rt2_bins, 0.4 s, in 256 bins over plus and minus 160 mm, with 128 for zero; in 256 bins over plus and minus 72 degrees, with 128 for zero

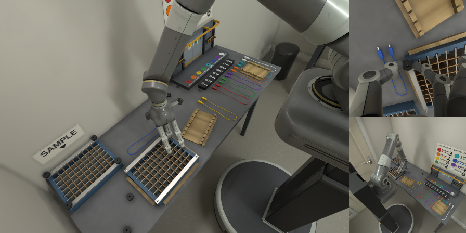R 543 233 869, 0 0 -100, -90 44 0, 21, tips 0 -23 175, 30 117 163, 0 21 177, -30 117 164. Base. Camera 165 565 1556, 43 -47 -77, -79 -61 -7

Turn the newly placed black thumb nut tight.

0 129 129 128 128 128 48 244 128 128 128 128 121 133 128 127 128 128 121 133 128 128 128
